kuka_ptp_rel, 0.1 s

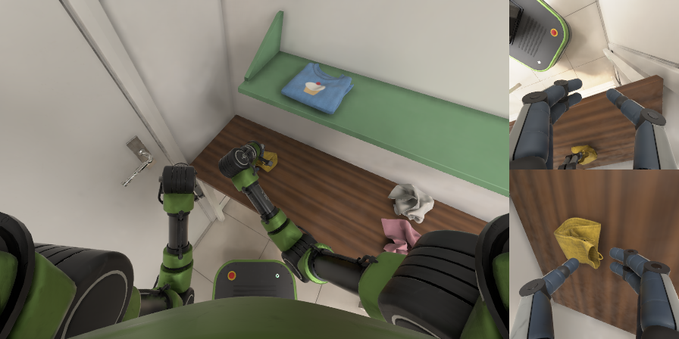R joints -40 13 105 -56 -87 -124, 548 -13 870, 33 -19 -93, -80 46 -38, 44, tips 0 -31 145, 12 30 147, -12 30 147. L joints -6 -10 140 -22 -92 -148, 412 227 877, 7 -4 -100, 83 55 4, 34, tips 0 26 145, 12 -25 146, -12 -25 146. Torso joints 540. Base. Camera 101 1 1531, 52 0 -85, 0 -100 0

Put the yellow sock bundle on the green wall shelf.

R: PTP_REL {A1 -0.26, A2 -0.45, A3 -1.16, A4 -1.70, A5 1.08, A6 1.90}
R: GRIP(45.7)
L: GRIP(34.0)
